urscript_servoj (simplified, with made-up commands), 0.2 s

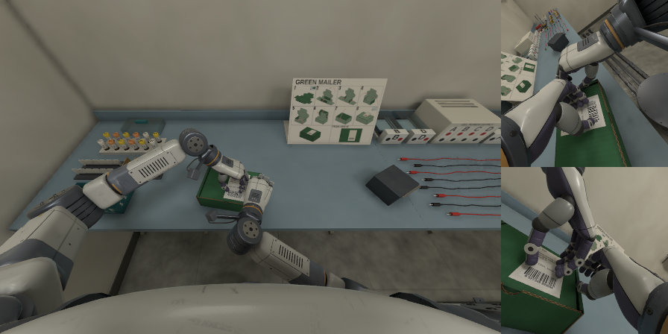R joints 7 8 -60 116 121 87 -114, 451 -22 97, 56 -15 -81, 79 -21 58, 17, tips 15 32 124, 21 64 125, 4 64 126, -12 64 122, -27 67 109. L joints 50 37 -61 102 86 -71 -35, 448 58 98, -12 0 -99, 1 100 0, 33, tips 15 -23 124, 21 -70 125, 4 -70 125, -13 -71 121, -27 -74 109. Torso joints 731. Base. Head 0 52. Camera 125 0 636, 62 0 -79, 0 -100 0
right: servoj([0.1195, 0.1471, -1.0521, 2.0198, 2.1129, 1.5172, -1.9823])
right: rq_move(209)
right: set_thumb([0.015, 0.032, 0.124])
right: set_index([0.021, 0.064, 0.125])
right: set_middle([0.004, 0.064, 0.126])
right: set_ring([-0.012, 0.064, 0.122])
right: set_little([-0.027, 0.067, 0.109])
left: servoj([0.8657, 0.6410, -1.0692, 1.7874, 1.5046, -1.2404, -0.6159])
left: rq_move(169)
left: set_thumb([0.015, -0.023, 0.124])
left: set_index([0.021, -0.070, 0.125])
left: set_middle([0.004, -0.070, 0.125])
left: set_ring([-0.013, -0.071, 0.121])
left: set_little([-0.027, -0.074, 0.109])
set_torso([0.731])
set_base([0.000, 0.000, 0.0000])
set_head([-0.0010, 0.9064])

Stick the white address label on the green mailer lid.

right: servoj([0.1172, 0.1492, -1.0542, 2.0103, 2.1127, 1.5151, -1.9744])
right: rq_move(163)
right: set_thumb([0.014, 0.015, 0.126])
left: servoj([0.8496, 0.6367, -1.0760, 1.7718, 1.4948, -1.2270, -0.6343])
left: rq_move(168)
left: set_middle([0.003, -0.071, 0.126])
left: set_ring([-0.013, -0.071, 0.122])
set_base([0.000, 0.000, -0.0003])
set_head([-0.0030, 0.9066])
